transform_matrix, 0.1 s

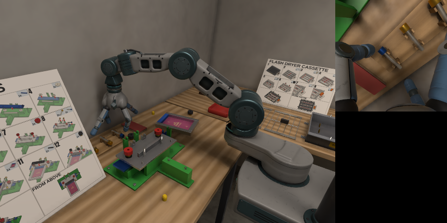R 715 130 72, 0 0 -100, 100 0 0, 88, tips 0 -53 157, 124 0 138, 0 53 157, -124 0 138. Base. Camera 78 683 551, 50 -75 -44, -82 -57 5
matrix: -0.005 1.000 -0.002 0.715 1.000 0.005 -0.002 0.130 -0.002 -0.002 -1.000 0.072; gripper: 0.088; thumb: 0.000 -0.053 0.157; index: 0.124 0.000 0.138; middle: 0.000 0.053 0.157; ring: -0.124 0.000 0.138
base: 0.000 0.000 0.000

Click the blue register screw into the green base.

matrix: 0.003 1.000 -0.002 0.714 1.000 -0.003 -0.002 0.130 -0.002 -0.002 -1.000 0.060; thumb: 0.000 -0.054 0.157; index: 0.125 0.000 0.138; middle: 0.000 0.054 0.157
